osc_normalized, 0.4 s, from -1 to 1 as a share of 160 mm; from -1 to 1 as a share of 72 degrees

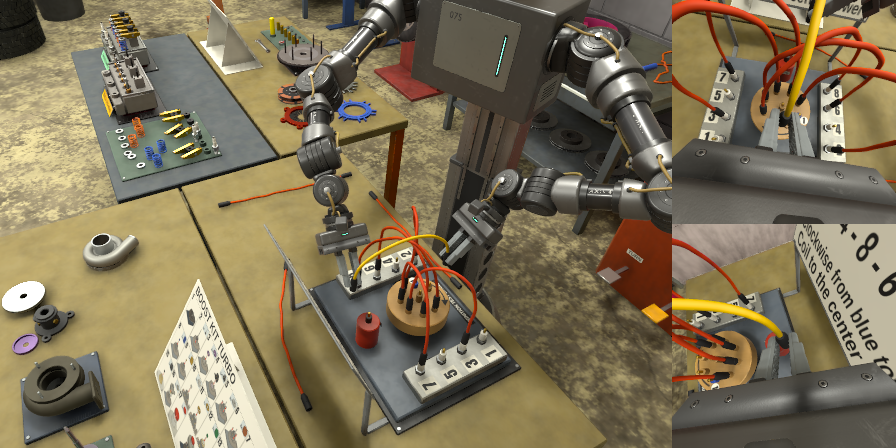R 657 105 1025, 29 62 -73, 91 -41 1, 15. L 451 219 1037, 63 -24 -74, -38 -92 -3, 15. Base. Camera 1221 587 1876, -53 -51 -68, -70 71 2

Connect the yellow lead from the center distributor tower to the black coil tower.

[-0.079, 0.198, -0.152, 0.015, 0.000, -0.034, 0.99, 0.245, -0.093, -0.223, -0.018, -0.019, 0.043, 1.00, 0.000, 0.000, 0.000]
